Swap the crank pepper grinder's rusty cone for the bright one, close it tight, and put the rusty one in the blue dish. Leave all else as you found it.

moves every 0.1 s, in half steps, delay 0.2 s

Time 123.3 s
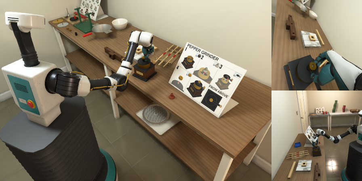C541 R502691559500600500509500600033t515523624i524571626m507571625r490540566l478539560e458686486

hold
hold
hold
hold
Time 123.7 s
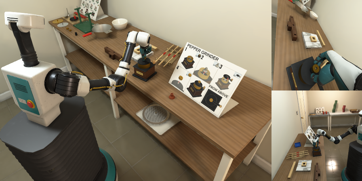C541 R500691560500600500509500600033t515523624i524571626m507571625r490540566l478539560e457687486

R496494500
hold
R496496500
hold
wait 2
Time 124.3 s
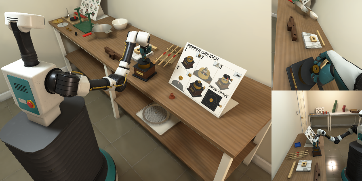C541 R500691560500600500509500600033t515523624i524571626m507571625r490540566l478539560e457687487

R470496501
R452496501
R476496484
R521496470
R560496478
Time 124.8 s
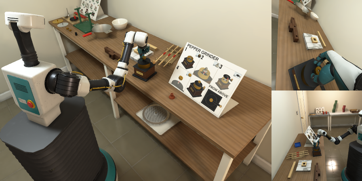C541 R495691560500600500509500600033t515523624i524571626m507571625r490540566l478539560e454689487

R568498499
R541496524m499494498
R496496539
R449496531m500501500
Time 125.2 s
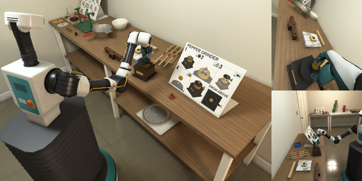C541 R503691558500600500509500600035t515523624i525575626m507572626r490540566l478539560e459686485

R429496509m500501501
R440496482
R472496465t505506500
R526498461t501502501
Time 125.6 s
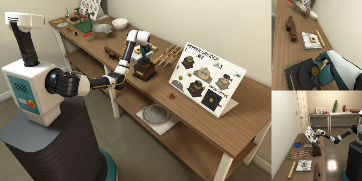C541 R498691562500600500509500600038t512518624i524571626m506571625r490540566l478539560e455686489

R562498474
R566498501t499499500
R545498524m499494498
R494496537m500498499
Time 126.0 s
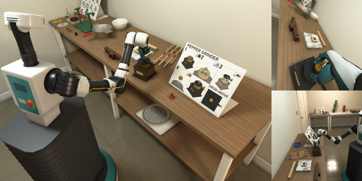C541 R499691557500600500509500600036t516523625i525573626m507576627r490540566l478539560e458688484

R449494533
R429496509m500501500
R436496484t504503500
R476496464t505507500
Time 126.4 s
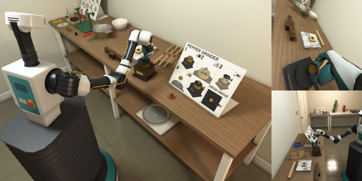C541 R502691563500600500510500600036t511519624i524571626m506571625r490540566l478539560e457684489

R526498459t501502500
R560498476
R568498501
R539496524m500494499
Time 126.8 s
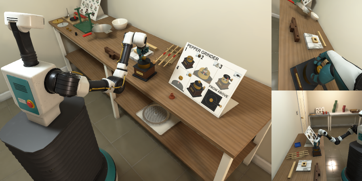C541 R496691558500600500509500600035t515523625i524571626m506575626r490540566l478539560e456690485

R496496539m500498500
R449496531
R429496509
R440496482m500501500
